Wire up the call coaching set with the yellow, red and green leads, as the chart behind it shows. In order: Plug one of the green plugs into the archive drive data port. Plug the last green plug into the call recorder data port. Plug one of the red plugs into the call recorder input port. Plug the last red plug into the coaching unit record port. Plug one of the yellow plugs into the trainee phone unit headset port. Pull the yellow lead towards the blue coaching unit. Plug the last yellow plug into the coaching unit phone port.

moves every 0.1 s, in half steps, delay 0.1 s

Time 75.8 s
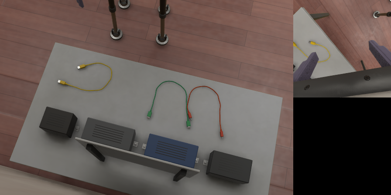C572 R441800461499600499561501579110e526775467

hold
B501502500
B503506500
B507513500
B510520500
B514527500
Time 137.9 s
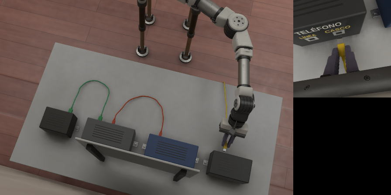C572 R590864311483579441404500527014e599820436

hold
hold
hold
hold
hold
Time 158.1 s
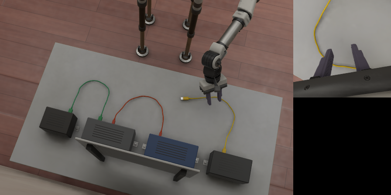C572 R579859361517583446405500469040e614802470

R480492499499542501500
R482494500499542499500
R480494502497542500500
R477496502497542500500
R480496502499540501500
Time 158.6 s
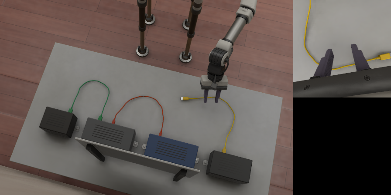C572 R574858361497582443400500505040e616806475

R480496502500540500500
R480498502500542500500
R479498503499542499500
R481500503497542500500
R480498505499542501500
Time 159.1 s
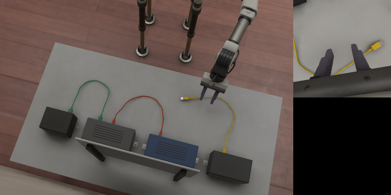C572 R569857361477582447408500540040e617812476

R483500505499542501500
R483500505500542500500
R484502506499542499500
R483500505499542499500
R484500506499542501500
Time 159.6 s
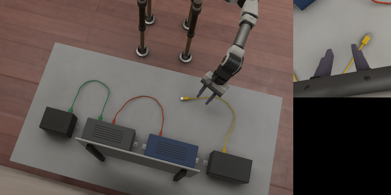C572 R565857362459581459428500570040e616819472

R486500505499542501500
R487502506500542500500
R487502506500540500500
R487502506500540500500
R488502505499542501500
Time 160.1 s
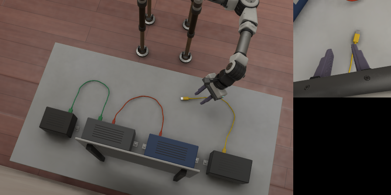C572 R561857364447581475458500591040e614824465

R490500507500542500500
R493500507500542500500
R494502508499540499500
R495502507499540501500
R497502505499538501500
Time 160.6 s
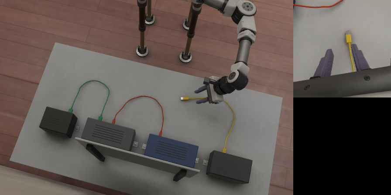C572 R559857365441581496493500600040e610825456

R498500504500530500500
R498500504500522500500
hold
R500500500500504500500
hold
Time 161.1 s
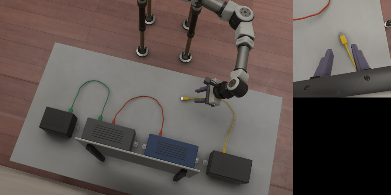C572 R558858367441580509516500599040e607825449

hold
hold
R491508502500494500492
R483514505500490500500
R473526508500482500500
R466534509500478500500
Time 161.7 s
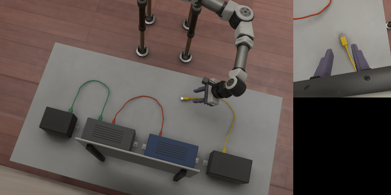C572 R556859367441581507512500599034e608826451

R466542509500478500500
R471544507500484500500
R480544505500490500500
R486538502
R492528500
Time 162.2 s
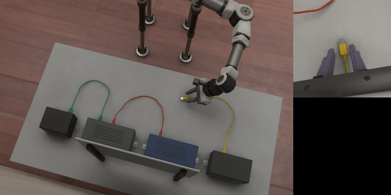C572 R549870369441581498497500600032e610832456

R494520500
hold
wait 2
R500500500500500500468
hold
hold
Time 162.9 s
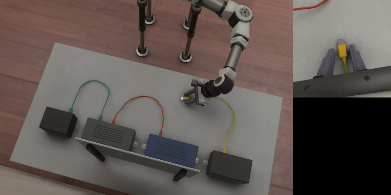C572 R548873369441581498497500600032e609834456

hold
hold
hold
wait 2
R500492500
R500484497
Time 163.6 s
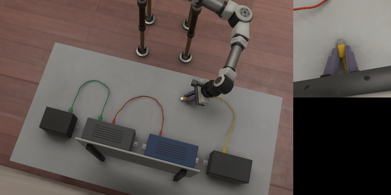C572 R548873369441581498497500600014e609834456

R500472492500498500500
R502466487501492501500
R500460482501482501500
R500458476500470500500
R502460469500464500500
